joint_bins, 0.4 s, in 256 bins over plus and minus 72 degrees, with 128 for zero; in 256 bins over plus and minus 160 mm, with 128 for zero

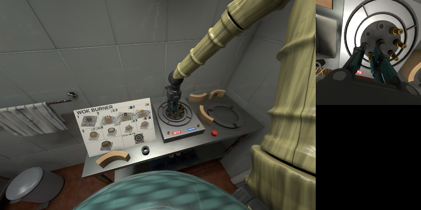R joints 144 16 15 119 -41 -35 32, 642 -196 151, 0 0 -100, 10 -99 0, 23. Torso joints 676. Base. Camera 130 -14 680, 72 -11 -69, -16 -99 0

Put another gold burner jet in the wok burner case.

114 121 139 105 134 118 126 52 128 128 128 128
